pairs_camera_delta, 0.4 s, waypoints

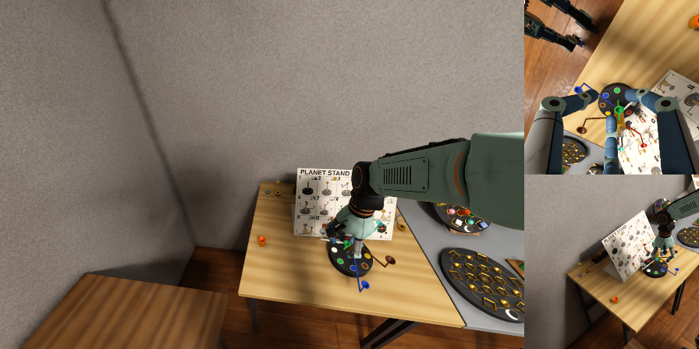R 247 209 568, 0 80 60, 2 -60 80, 46, tips 0 -31 146, 27 15 146, -27 15 147. Base. Camera 733, 0 -79 -61

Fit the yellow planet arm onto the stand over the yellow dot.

position x=+0 y=+0 z=+1 grip=+1 thumb thumb_x=+0 thumb_y=+0 thumb_z=+0 index index_x=+0 index_y=+0 index_z=+0 middle middle_x=+0 middle_y=+0 middle_z=+0 | base forward=+51 left=+7 turn_left=+0.0
